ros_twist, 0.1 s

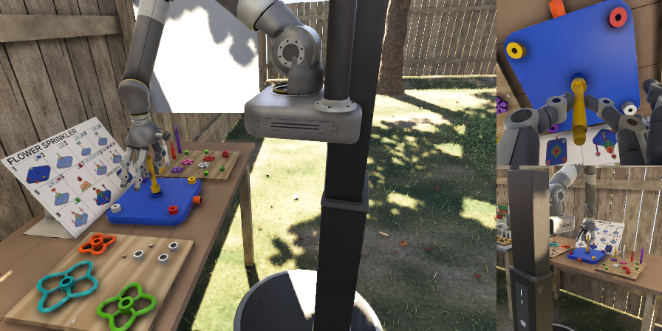R 536 87 116, 0 1 -100, 13 99 1, 9, tips 0 -17 175, 30 99 175, 0 15 177, -30 97 175. Base. Camera -104 833 559, 32 -84 -43, -94 -33 -5

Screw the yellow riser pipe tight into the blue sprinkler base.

twist: {linear: {x: 0.003, y: -0.003, z: -0.001}, angular: {x: -0.02, y: 0.04, z: -2.27}}
gripper: {position: 0.000}
thumb: {thumb_x: 0.000, thumb_y: 0.000, thumb_z: 0.000}
index: {index_x: 0.000, index_y: 0.000, index_z: 0.000}
middle: {middle_x: 0.000, middle_y: 0.000, middle_z: 0.000}
ring: {ring_x: 0.000, ring_y: -0.011, ring_z: 0.004}
cmd_vel: {linear: {x: 0.000, y: 0.000}, angular: {z: 0.00}}
